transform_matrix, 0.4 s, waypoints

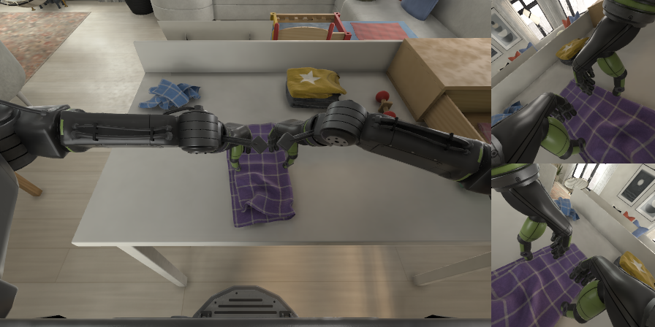R 467 -90 900, -4 11 -99, 89 45 1, 45, tips 15 17 124, 21 77 126, 4 77 125, -12 78 121, -27 79 109. L 460 9 899, -2 -11 -99, -94 33 -2, 45, tips 15 -17 124, 21 -77 125, 4 -77 125, -13 -77 121, -27 -79 109. Base. Head 0 54. Camera 96 -1 1376, 59 0 -81, 0 -100 0
right matrix: -0.444 0.895 -0.043 0.467 0.889 0.446 0.106 -0.090 0.114 0.009 -0.993 0.900; gripper: 0.045; thumb: 0.015 0.017 0.124; index: 0.021 0.077 0.126; middle: 0.004 0.077 0.125; ring: -0.012 0.078 0.121; little: -0.027 0.079 0.109
left matrix: -0.331 -0.943 -0.020 0.460 -0.937 0.331 -0.114 0.009 0.114 -0.019 -0.993 0.899; gripper: 0.045; thumb: 0.015 -0.017 0.124; index: 0.021 -0.077 0.125; middle: 0.004 -0.077 0.125; ring: -0.013 -0.077 0.121; little: -0.027 -0.079 0.109
base: 0.000 0.000 0.000
head: 0.000 0.942

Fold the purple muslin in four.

right matrix: -0.444 0.895 -0.043 0.468 0.889 0.446 0.106 -0.089 0.114 0.009 -0.993 0.863; thumb: 0.015 0.016 0.124; index: 0.021 0.077 0.125; ring: -0.012 0.077 0.121
left matrix: -0.331 -0.943 -0.020 0.462 -0.937 0.331 -0.114 0.007 0.114 -0.019 -0.993 0.863; index: 0.021 -0.076 0.125
